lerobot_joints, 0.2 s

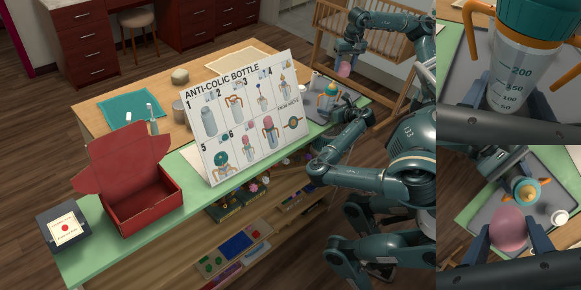R joints 140 42 -111 94 -53 102 99, 415 -212 208, 0 1 -100, 77 64 1, 51. L joints 63 -2 -81 111 2 -88 -110, 435 -166 28, 83 -41 -38, -44 -90 1, 52. Torso joints 245. Base. Camera 210 1079 928, 38 -62 -69, -85 -53 0
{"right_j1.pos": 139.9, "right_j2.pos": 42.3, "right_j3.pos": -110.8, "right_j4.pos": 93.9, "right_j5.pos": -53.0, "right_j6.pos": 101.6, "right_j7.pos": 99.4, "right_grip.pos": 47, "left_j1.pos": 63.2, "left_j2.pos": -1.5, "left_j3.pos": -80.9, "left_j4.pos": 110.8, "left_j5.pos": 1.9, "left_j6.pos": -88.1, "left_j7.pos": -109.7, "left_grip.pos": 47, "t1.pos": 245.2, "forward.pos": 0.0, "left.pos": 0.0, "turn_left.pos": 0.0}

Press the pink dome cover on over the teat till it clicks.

{"right_j1.pos": 138.1, "right_j2.pos": 36.4, "right_j3.pos": -110.5, "right_j4.pos": 88.8, "right_j5.pos": -50.1, "right_j6.pos": 100.2, "right_j7.pos": 100.0, "right_grip.pos": 44, "left_j1.pos": 63.2, "left_j2.pos": -1.6, "left_j3.pos": -81.0, "left_j4.pos": 110.7, "left_j5.pos": 1.8, "left_j6.pos": -88.1, "left_j7.pos": -109.6, "left_grip.pos": 39, "t1.pos": 246.2, "forward.pos": 0.0, "left.pos": 0.2, "turn_left.pos": 0.0}
